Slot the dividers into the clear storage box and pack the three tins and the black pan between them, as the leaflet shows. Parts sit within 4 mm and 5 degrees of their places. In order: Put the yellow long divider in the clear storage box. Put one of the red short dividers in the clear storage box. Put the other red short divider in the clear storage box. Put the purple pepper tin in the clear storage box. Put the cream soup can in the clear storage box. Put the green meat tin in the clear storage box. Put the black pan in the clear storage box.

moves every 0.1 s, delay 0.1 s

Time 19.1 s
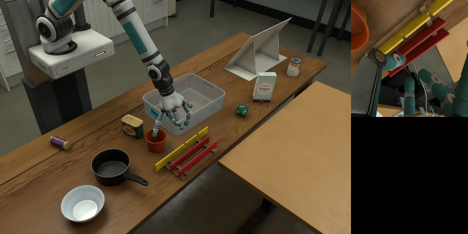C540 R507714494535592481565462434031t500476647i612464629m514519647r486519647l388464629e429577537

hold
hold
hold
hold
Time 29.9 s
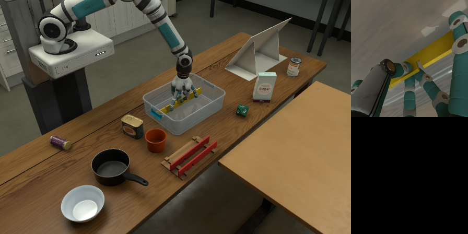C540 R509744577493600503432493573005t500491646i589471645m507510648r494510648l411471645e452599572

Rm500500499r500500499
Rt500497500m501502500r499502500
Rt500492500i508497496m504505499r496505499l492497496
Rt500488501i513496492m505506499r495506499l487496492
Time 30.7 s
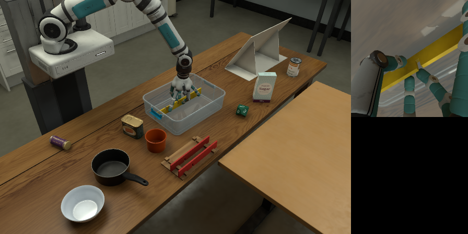C540 R509744577493600503432493573025t500479646i605466636m512516647r488516647l395466636e452600572

R499481500499500500500
R499468497499500499500
R498459493498500497500i501500499l499500499
R500456484498501494500
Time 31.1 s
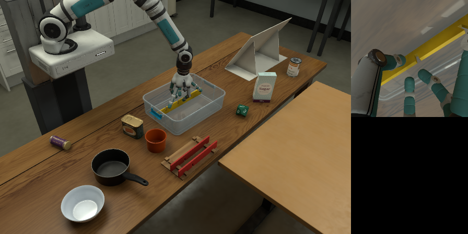C540 R509737577494600502432494573031t500477646i612463630m514519647r486519647l388463630e449594572

R502461472499501489500
R504470460499500485500
R504478454498500483500
R505484451497501484500
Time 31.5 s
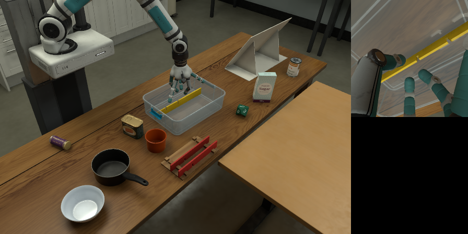C540 R511721566509600500433506574031t500476646i612463629m514519647r486519647l388463629e439580566

R505489450496501486500
R505492449495501489500
R505494448495501491500
R507495448495500493500
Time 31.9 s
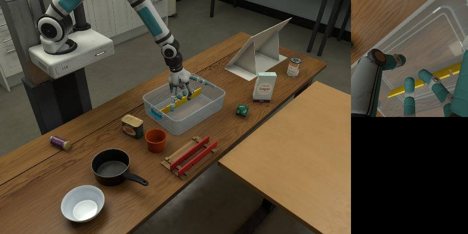C540 R514716544529596495436523574031t500476646i613463629m514519647r486519647l387463629e434576557

R507498448495500496500
R506502448496500499500
R506506448496500501500
R506509448497500502500
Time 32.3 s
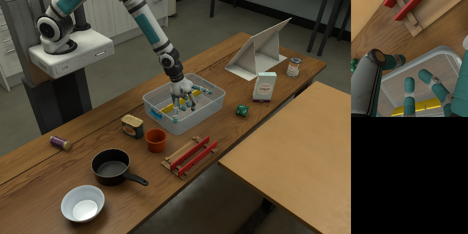C540 R518716522535593490438531572031t500476646i613463629m514519647r486519647l387463629e434578548

R506512449497499503500
R506515450498499504500
R507517451498499505500
R506517453499499505500
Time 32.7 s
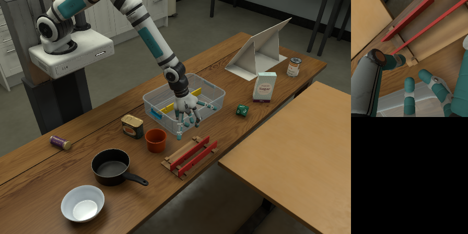C540 R521721500531594487435531570031t500476646i613463629m514519647r486519647l387463629e439587537

R505517457500499505500
R504515464500499504500
R503512473500499503500
R501506483
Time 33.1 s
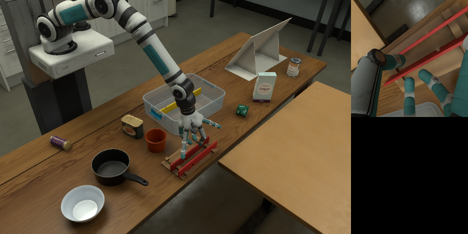C540 R524729482524596487432526569031t500476646i613463629m514519647r486519647l387463629e443601528

R500502493
R499499499499500500500
hold
hold
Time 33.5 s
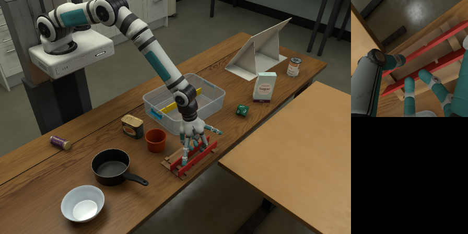C540 R525731478522597487431525568031t500476646i613463629m514519647r486519647l387463629e443605525

hold
R501501499502500503500
R503504498504500506500
R505508497506500510500
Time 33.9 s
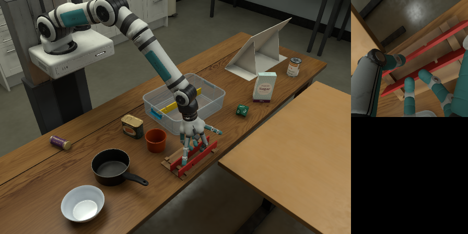C540 R525732478520597488431523568031t500476646i613463629m514519647r486519647l387463629e444606525

R505510497507500511500
R504513498507500511500
R503514498506500509500
R501515499504500505500
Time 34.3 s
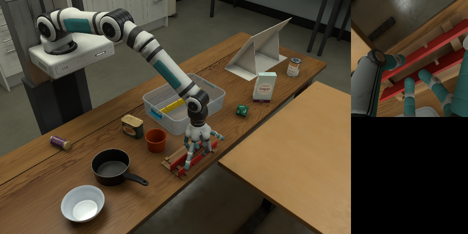C540 R527736477505600497429506570031t500476646i613463629m514519647r486519647l387463629e448622523

R499515500
R498509500500500500500
hold
R499499500
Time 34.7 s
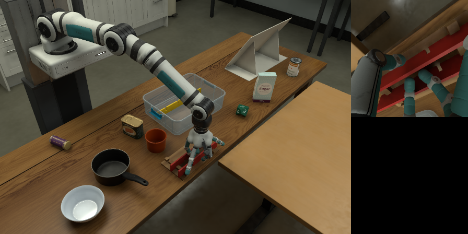C540 R528742477500600501428500570031t500476646i613463629m514519647r486519647l387463629e449633522

hold
Rt500501500m499498500r501498500
Rt500504500m497496500r503495500
Rm497496500
R498499500500499500500t500504500m497495499r504495499
